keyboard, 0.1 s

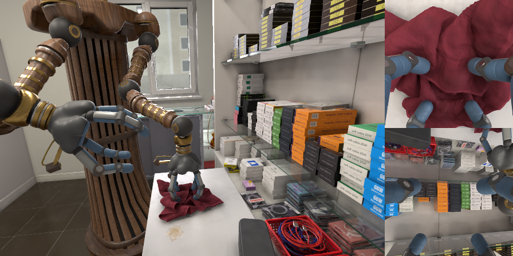R -160 159 488, 82 47 32, 5 -63 78, 109, tips 0 -65 179, 64 0 179, 0 64 179, -64 0 179. L -44 461 743, 0 100 0, -78 0 63, 79, tips 0 49 179, 49 0 179, 0 -49 179, -49 0 179. Camera 1273, -1 24 97, 100 4 0

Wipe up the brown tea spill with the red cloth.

L> f2
